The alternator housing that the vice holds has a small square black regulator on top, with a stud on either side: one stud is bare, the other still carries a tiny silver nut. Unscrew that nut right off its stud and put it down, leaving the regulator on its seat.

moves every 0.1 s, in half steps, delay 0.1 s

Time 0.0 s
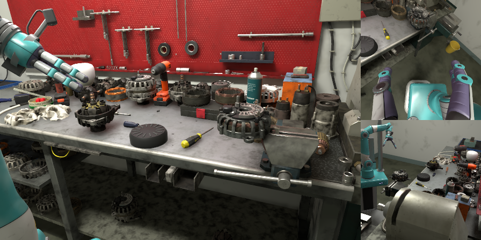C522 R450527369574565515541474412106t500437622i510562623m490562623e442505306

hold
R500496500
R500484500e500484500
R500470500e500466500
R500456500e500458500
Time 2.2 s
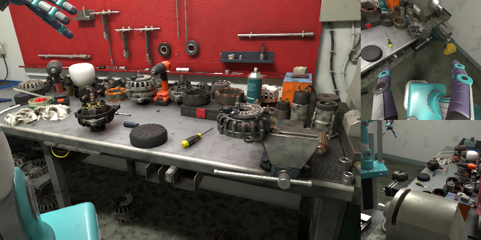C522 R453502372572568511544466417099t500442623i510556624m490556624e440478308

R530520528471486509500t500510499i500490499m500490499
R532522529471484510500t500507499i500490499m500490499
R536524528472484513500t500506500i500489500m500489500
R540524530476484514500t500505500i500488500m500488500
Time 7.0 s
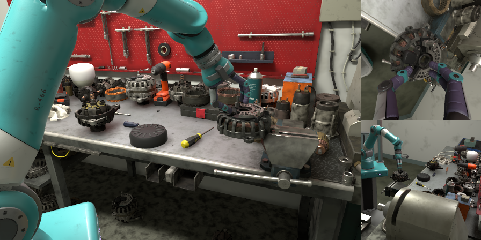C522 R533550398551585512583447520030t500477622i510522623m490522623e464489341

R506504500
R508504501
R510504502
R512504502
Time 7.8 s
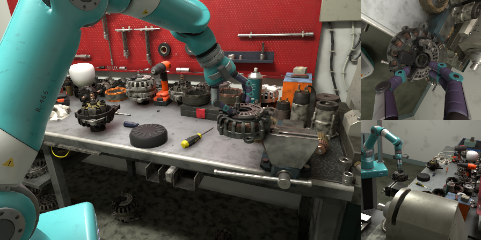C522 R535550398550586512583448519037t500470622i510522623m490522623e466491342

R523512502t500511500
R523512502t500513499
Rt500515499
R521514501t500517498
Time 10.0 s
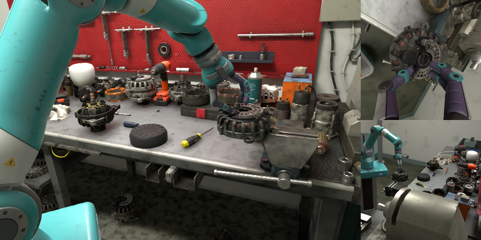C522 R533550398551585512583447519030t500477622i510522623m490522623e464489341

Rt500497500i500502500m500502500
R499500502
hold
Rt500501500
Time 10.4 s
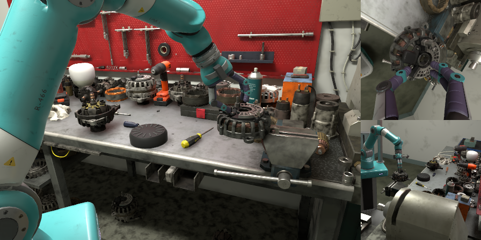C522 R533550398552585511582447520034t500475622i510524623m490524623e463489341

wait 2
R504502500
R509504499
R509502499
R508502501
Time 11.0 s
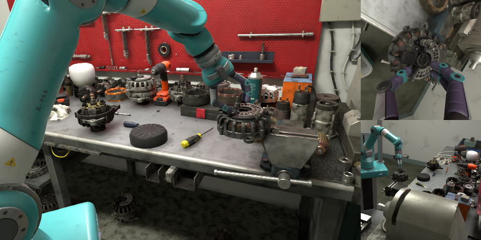C522 R534550398552585511582447520034t500475622i510524623m490524623e464490341

R508502501
R510504502
R514506503
R516506502
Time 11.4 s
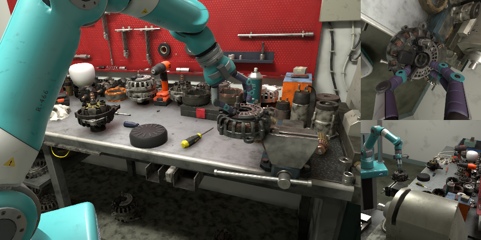C522 R535550398551585511583447520037t500473622i510524623m490524623e465490342

hold
R512508502t500504500
Rt500505500
Rt500506500
R512510502t500507500
R516510502
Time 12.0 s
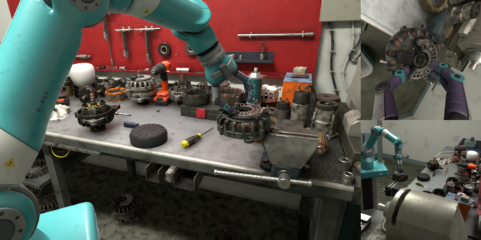C522 R535549398551585511583448520038t500471622i510524623m490524623e466491342

R523510502500500496500t500508500
R528512504t500509500
R531514503t500512499
Rt500515499
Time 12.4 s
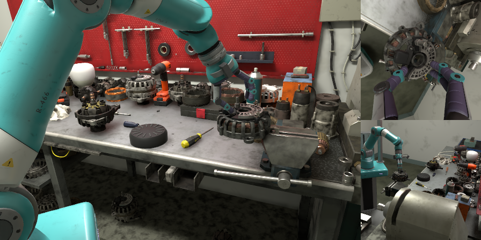C522 R536549399551585511583448520043t500467623i510524623m490524623e467491343

R527516501t500517498
R528516500t500519498
Rt500520497
Rt500522497
R530516500t500523496
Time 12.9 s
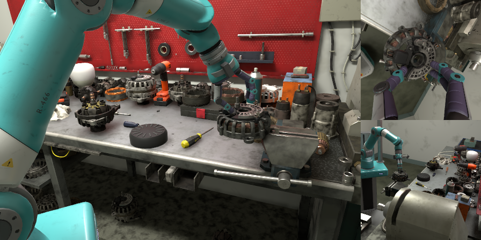C522 R536549399550586511584449519043t500467623i510524623m490524623e467492343

R536516500t500525495
R539516499t500526495
Rt500528494
R537518499t500530493
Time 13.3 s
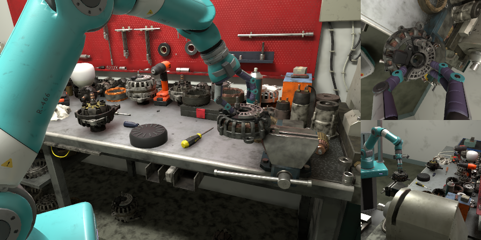C522 R536549399549586511584450519043t500466623i510524623m490524623e468492343

Rt500532493
Rt500533492
Rt500534491
R541518498
R546518498t500534490
Rt500535490
hold
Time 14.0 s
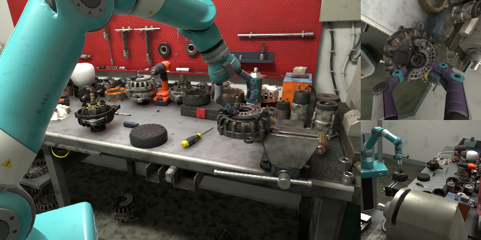C522 R537549399548587511585450519044t500466623i510524623m490524623e468492343

Rt500536489
hold
Rt500537488
hold
Rt500537488
hold
Rt500537488
Rt500537487
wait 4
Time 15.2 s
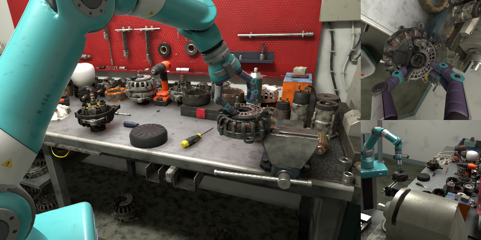C522 R537549399548587511585450519043t500466622i510524623m490524623e468492343

hold
hold
R545516493
R546514491
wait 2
R547514489t500537488
R549516488
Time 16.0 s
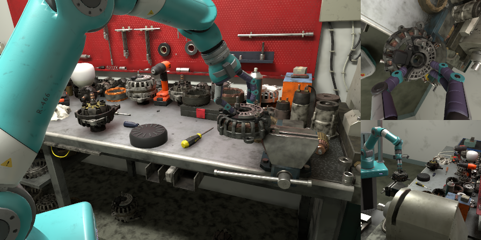C522 R537549398548587511585450519043t500466621i510524623m490524623e468492343

hold
hold
Rt500537489
hold
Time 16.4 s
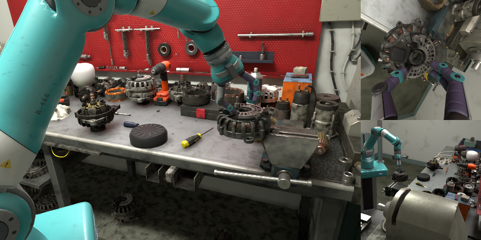C522 R538549397548587511585450519043t500467621i510524623m490524623e469492342

Rt500536489
hold
hold
hold
hold
Rt500535490
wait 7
R529512498t500513499i500499499m500499499
R518512498i500494498m500494498
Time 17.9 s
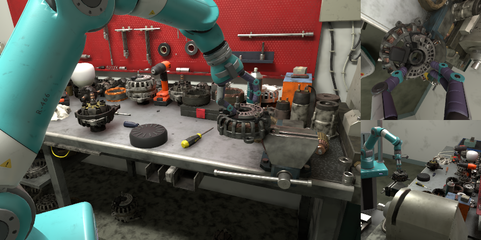C522 R538549397549587511585450519043t500467622i510524623m490524623e468492342

R506510496t500518497i500490497m500490497
R495510496t500520496i500489497m500489497
R490504498498494493500t500504501i500507502m500507502
R490498498500488494500t500501501i500510502m500510502
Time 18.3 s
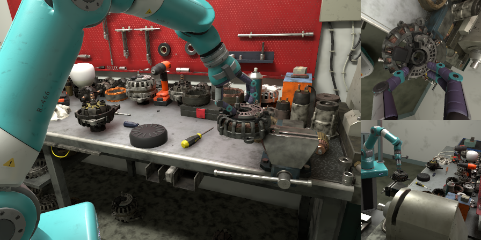C522 R536550397551585511583447520027t500474621i510515621m490515621e465490340

R487492501500480496500
R483490505498472499500t500499501
R489494507500466500500
R495496507500462500500t500499500
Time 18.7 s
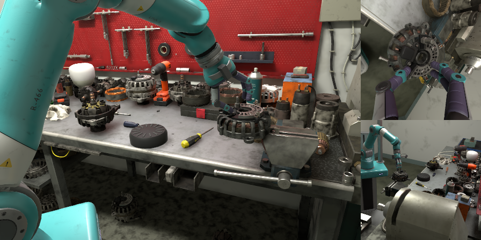C522 R533549398549584521577446536038t500473622i510525623m490526623e463487337

R498500506500464500500
R500502504500468500500
R501504503500470500500
R502504501500474500500
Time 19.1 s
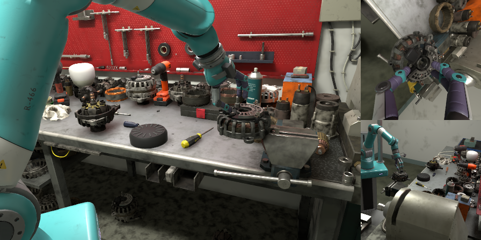C522 R532549399543584533565446554039t500473622i510526623m490526623e463487335

R503502499500484500500
hold
hold
hold
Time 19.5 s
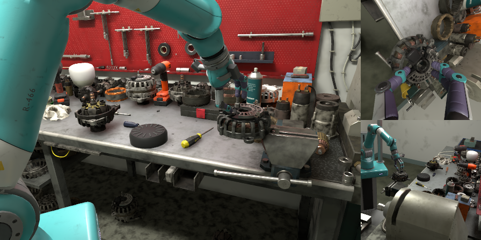C522 R533549399540584535561446558039t500473622i510526623m490526623e464487334

R504502501500498500500
R506506502
R506506502499498502500
R505502504
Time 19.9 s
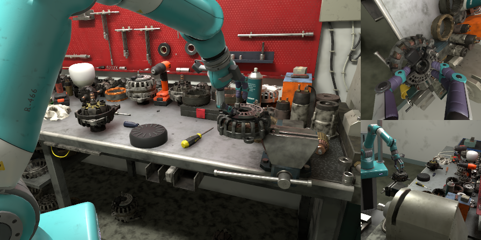C522 R534550400539585536560447560039t500473622i510526623m490526623e465487335

R507502505
R506502507
R508504507
R512506509
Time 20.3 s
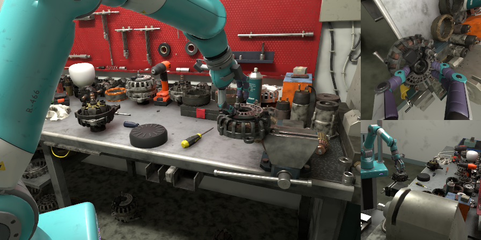C522 R534550400539585536561447560041t500471622i510526623m490526623e466488336

R516506510501500498500t500503500
R517506511t500505500
Rt500508500
R512508507t500511500
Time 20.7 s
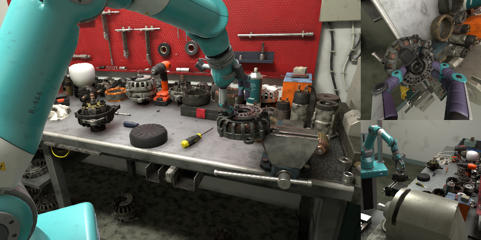C522 R535549401538585535561448560047t500465622i510526623m490526623e467489337

Rt500513499
Rt500515499
Rt500516499
Rt500517498
Rt500519498
R514508507t500520497
Rt500521497
Rt500522497
Rt500523496
R519508511500498494500t500523496
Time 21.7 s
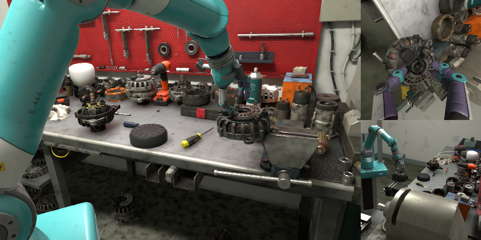C522 R535550401538586535562449560044t500467623i510526623m490526623e468489337

R524510515500498489500t500524495
R524510515t500525495
Rt500527494
Rt500529493
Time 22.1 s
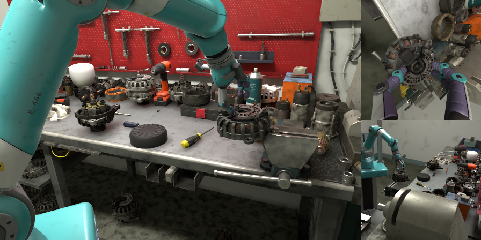C522 R535550401539586533561449561045t500466623i510526623m490526623e468490338

Rt500530493
Rt500531492
R527510514t500532492
R531512516
R534512517t500533491
hold
Rt500534490
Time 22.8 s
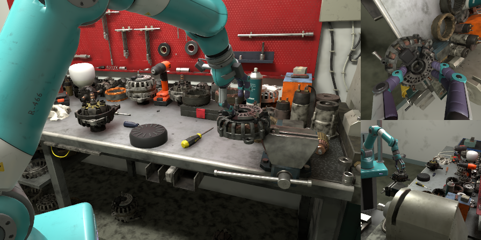C522 R535550402538586533561449561046t500465623i510526623m490526623e468490338

hold
Rt500535489
hold
R536514518t500536489
R538514518t500536489
R538514518
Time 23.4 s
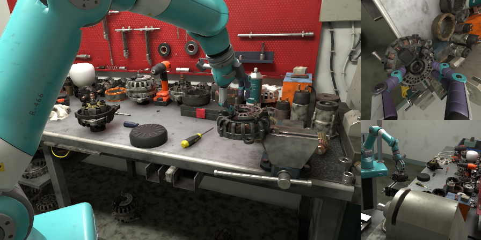C522 R535550402538586533562450561048t500464622i510526623m490526623e469491339

Rt500537488
Rt500538488
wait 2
R538514518
R542514520
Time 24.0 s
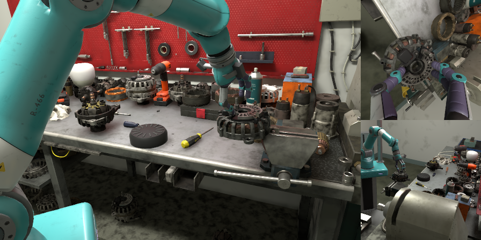C522 R536550402538587533562450560049t500463622i510526623m490526623e469491339

hold
hold
hold
hold
hold
hold
hold
Rt500541488
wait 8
R542516518
R544516518
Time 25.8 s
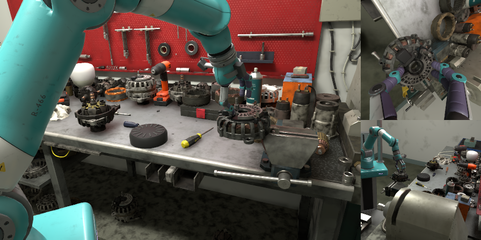C522 R536549402538587532563450560051t500461621i510526623m490526623e470492340

hold
hold
Rt500542487
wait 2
R544518518
R546518521
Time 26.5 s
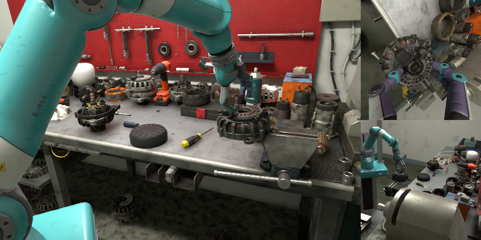C522 R536549402537587532563451560052t500460621i510526623m490526623e471492340

Rt500543488
R544518518
hold
hold
hold
hold
Rt500544489
hold
hold
hold
hold
Rt500544489
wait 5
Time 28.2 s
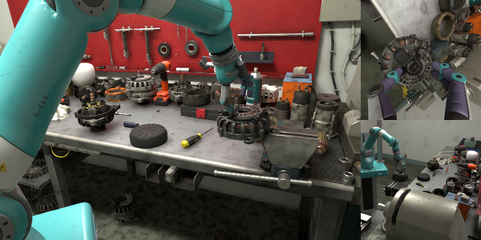C522 R537549403537587532563451560053t500458621i510526623m490526623e471492340

R541518522505484487500
R537518526505474487500
R538518525505478487500t500544489
hold
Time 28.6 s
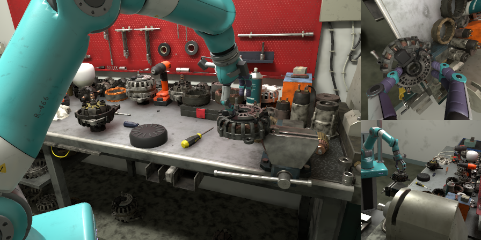C522 R536549403533587535557451566054t500458621i510526623m490526623e472493340

hold
hold
R536518524507482488500
R530518528507470488500
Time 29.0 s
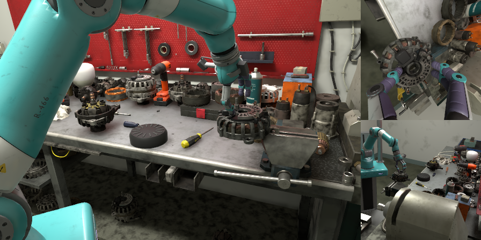C522 R536549404531587537553452570054t500458621i510526623m490526623e472493340

R531518526507476488500
R533518525
R535518526507492488500
hold
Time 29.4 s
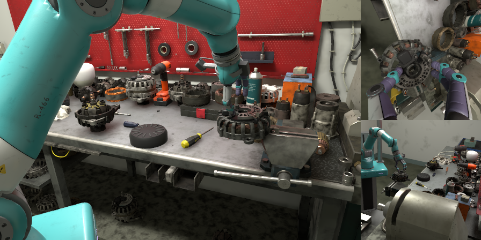C522 R535549404529587539548451573053t500458621i510526623m490526623e472493339

hold
hold
hold
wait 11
R540518519509510488500
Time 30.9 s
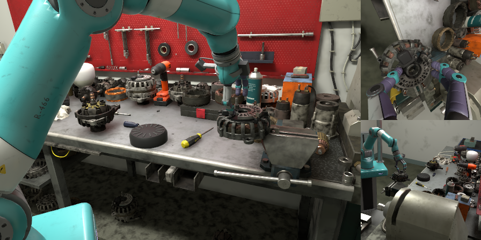C522 R535549404530587538549451572053t500458621i510526623m490526623e472493340

R543518516509522488500
R542518518507516488500
hold
hold
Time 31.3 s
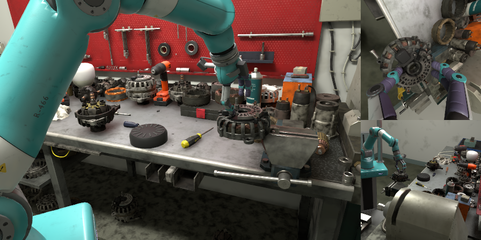C522 R536549403535587534558451566053t500458621i510526623m490526623e471492340

hold
hold
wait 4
R542518513507510488500
R545518510507524486500
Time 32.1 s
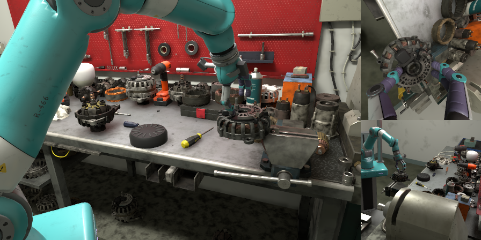C522 R537549403536587533560451563053t500458621i510526623m490526623e471492340

R545518512507516486500
R542518513
hold
hold
hold
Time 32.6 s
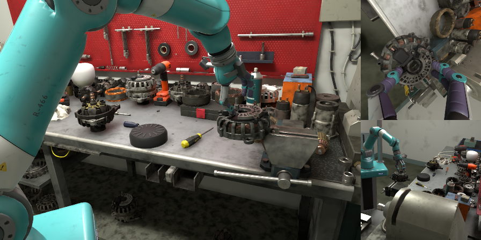C522 R537549402540587530565450557053t500458621i510526623m490526623e470492340

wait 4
R543518510505510487500
R545518504505522487500
R545518506505514487500
hold
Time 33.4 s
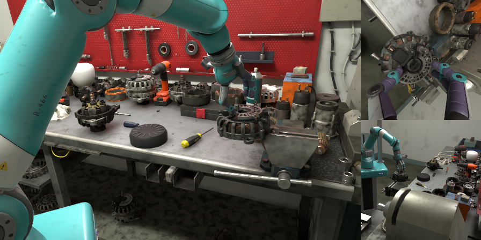C522 R538549401543587526571450549053t500459621i510526623m490526623e470492341

hold
hold
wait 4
R545518504503512486500
R547516500503524486500
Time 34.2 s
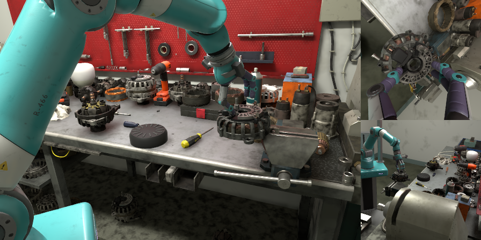C522 R538549401543587526572450548053t500459621i510526623m490526623e470492341

R544516503505516487500
hold
hold
hold
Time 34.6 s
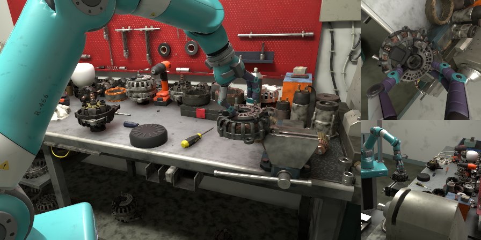C522 R538549400546586521576449540053t500459621i510526623m490526623e469492341

hold
hold
hold
hold
hold
hold
hold
Rt500543490
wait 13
Rt500542490
hold
Rt500526498i500499500m500499500
R531514507t500516500i500496499m500496499
R520514503502498488500t500512501
R507514498t500512501
R496512492502498490500i500498500m500498500
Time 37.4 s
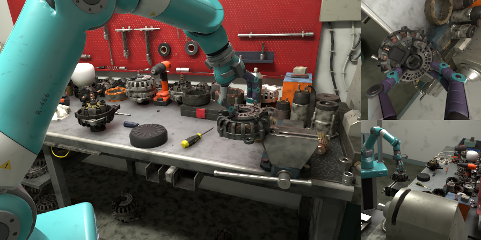C522 R538550400547585522575448541049t500459621i510523622m490523622e468490340

R489508490t500511501i500498500m500498500
R486504491500498496500t500508500i500498500m500498500
R485500494497494501500t500505501i500507501m500507501
R484498496495488507500t500503501
